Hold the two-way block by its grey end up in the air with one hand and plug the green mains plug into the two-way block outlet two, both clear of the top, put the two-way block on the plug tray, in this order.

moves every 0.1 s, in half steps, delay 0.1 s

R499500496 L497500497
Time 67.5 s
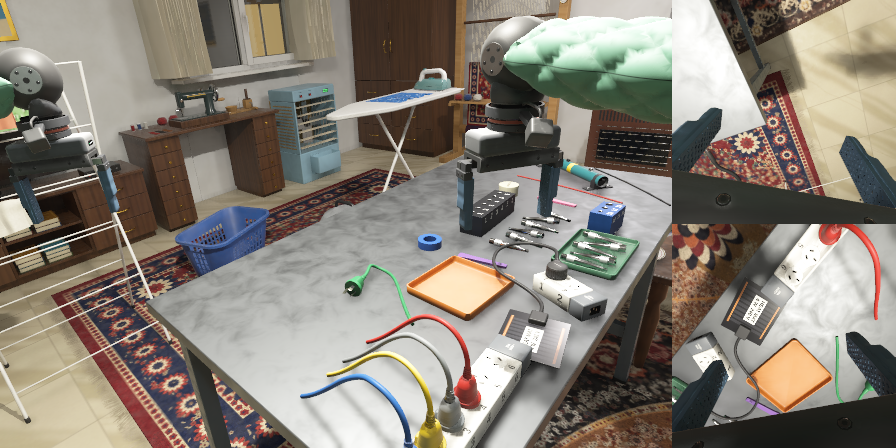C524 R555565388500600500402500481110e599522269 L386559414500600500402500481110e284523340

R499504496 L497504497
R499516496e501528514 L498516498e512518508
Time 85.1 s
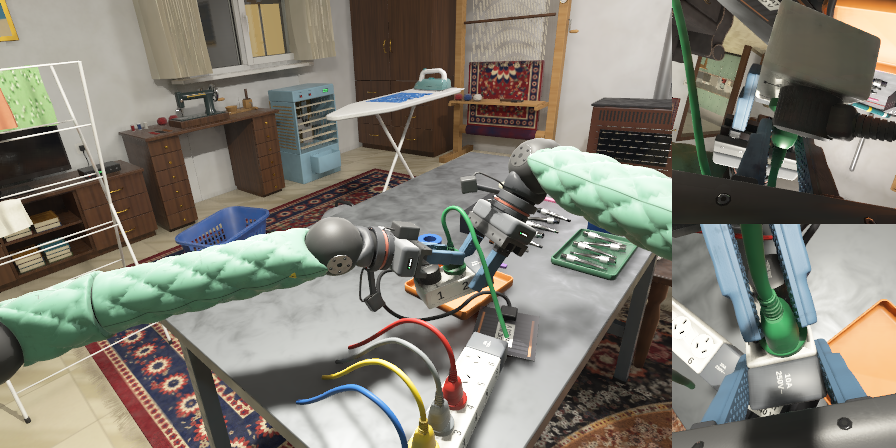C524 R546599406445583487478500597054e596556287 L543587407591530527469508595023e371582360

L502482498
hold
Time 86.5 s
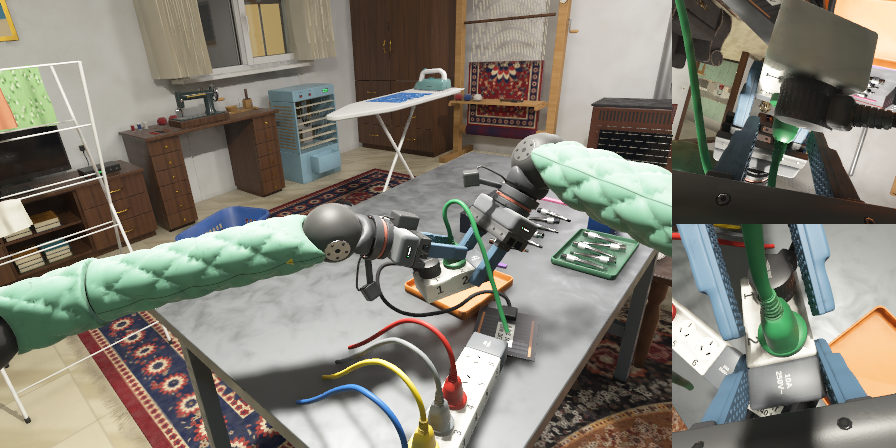C524 R546597406444582488477499597054e596557287 L539582405591533527469508595045e366578360

R526506523497490505500 L416458482
R537514537497486507500e462434566 L418458484
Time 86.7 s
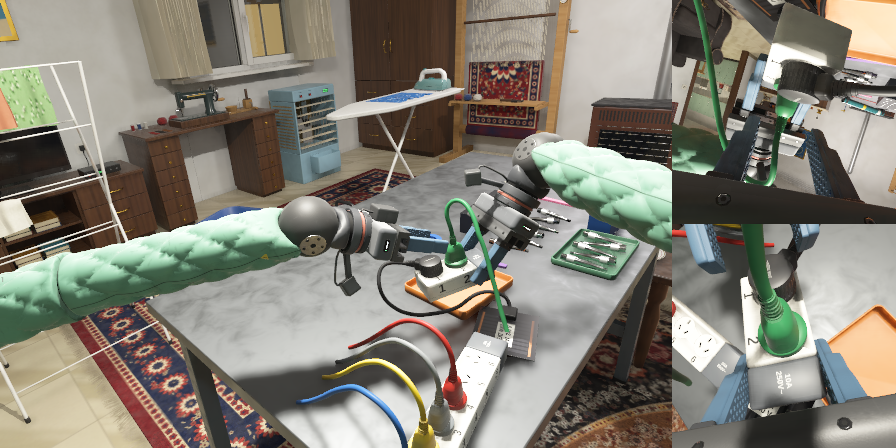C524 R549597408443581485474500597054e594552290 L530577404591533527469508595045e357576361

R536520541498486509500e456440578 L427462486
R536520543498486509500e452454587 L431462485
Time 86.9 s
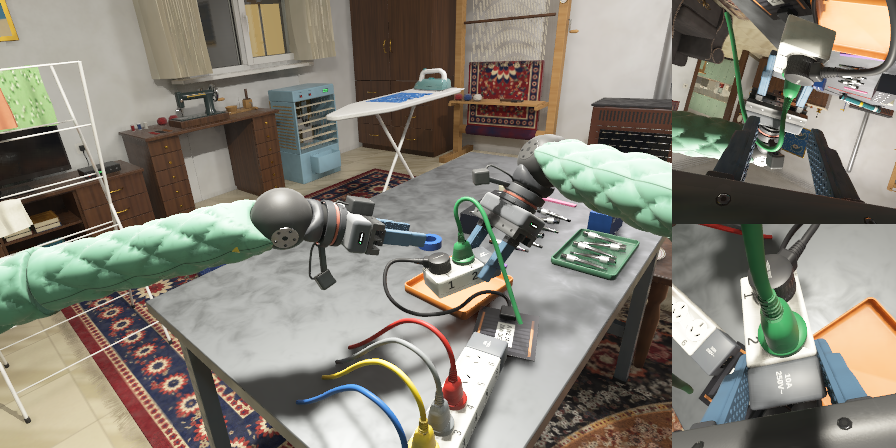C524 R553600413441579481469500595054e590546297 L522573402591533527469508595045e349574361

R533520544497484507500e450474595 L433464486
R528524543497484507500 L432462489
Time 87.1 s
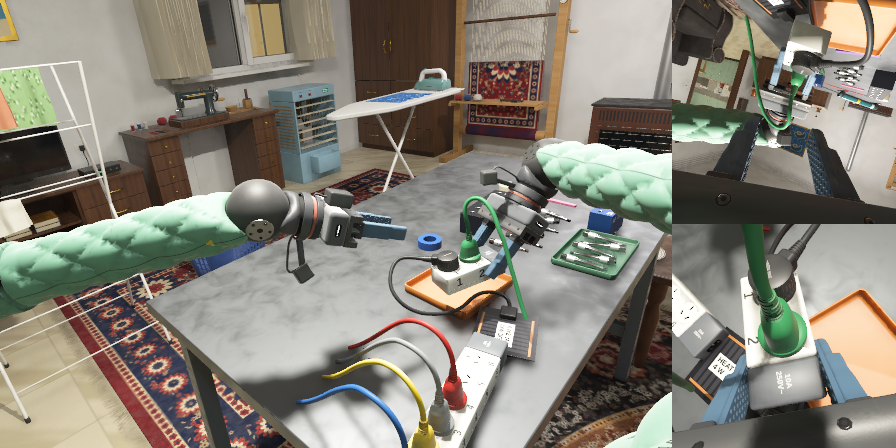C524 R557602419440577476463500593054e586543305 L514569401591533527469508595045e342572361

R523528546497486507500 L432462491
R519530549497486507500 L430462491
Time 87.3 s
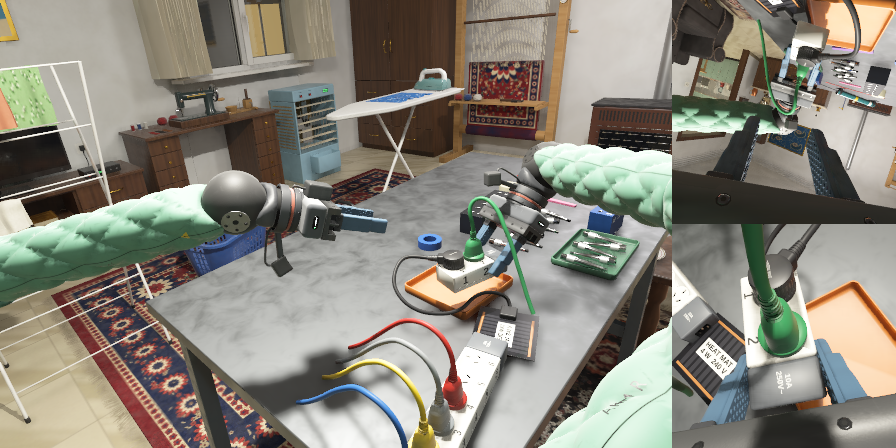C524 R559605425440575472458500591054e581542314 L507565400590533527469508595045e335569360

R512532551497486507500 L437466492
R497538552497486507500 L443466492500500500500
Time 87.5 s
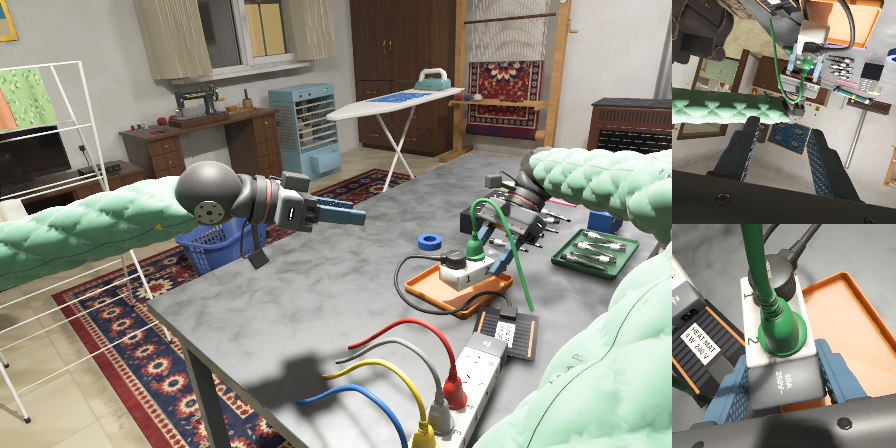C524 R561609431439573468453499588054e575544324 L499561400591533527469508595045e328568359

R484542547497488505500 L455474494
R475540532498492502500 L474486496
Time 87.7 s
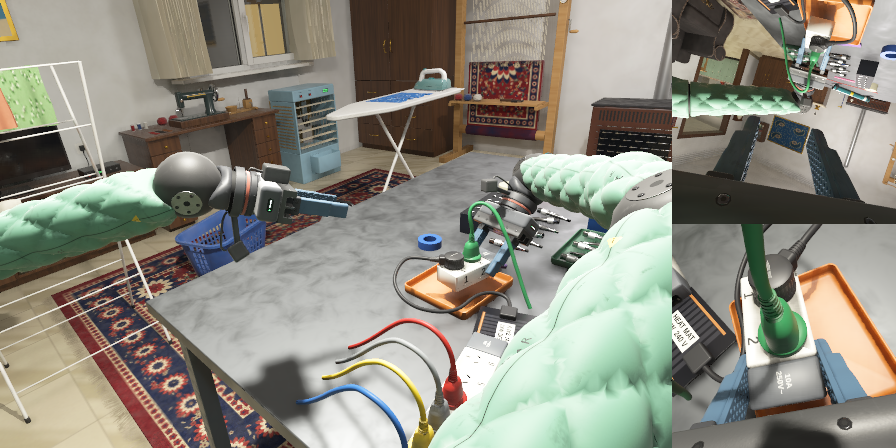C524 R559614437439571464449500586054e568547334 L494557399590533527469508595045e324566358

R473532518 L493498495
R480524511
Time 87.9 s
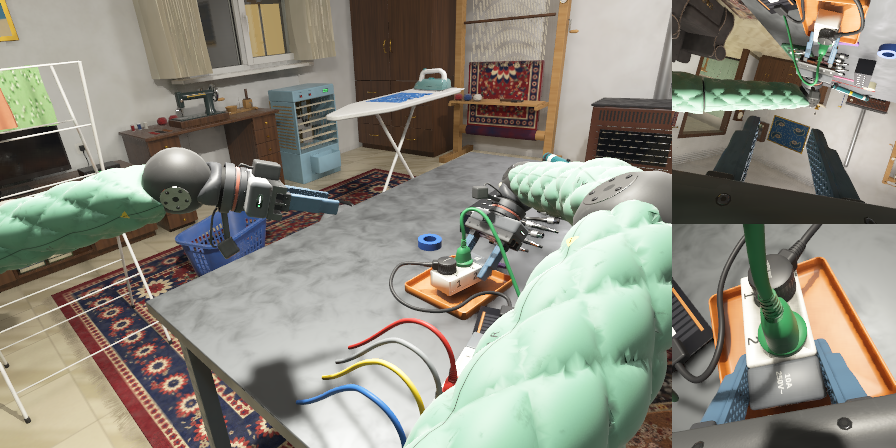C524 R556618439440571463448500585054e566548337 L494557399590533527469508595045e323566358

R485516505 L499500496
hold
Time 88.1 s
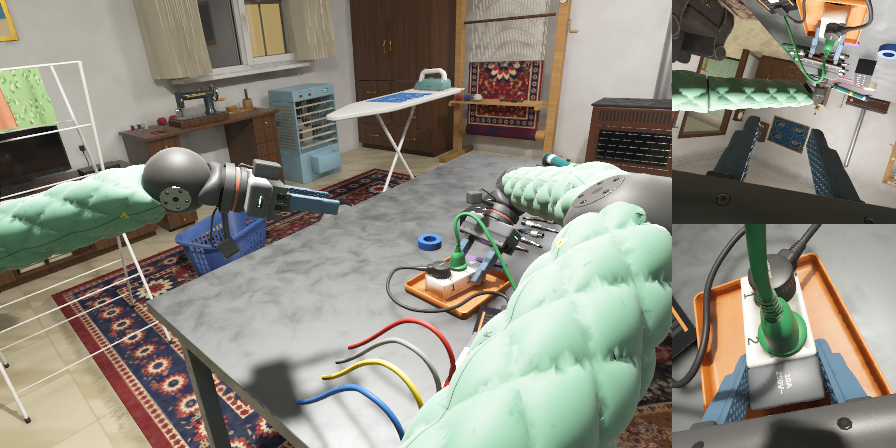C524 R555620440440571464448499585054e565549338 L494557399590533527469508595045e323566358

R497500497
hold
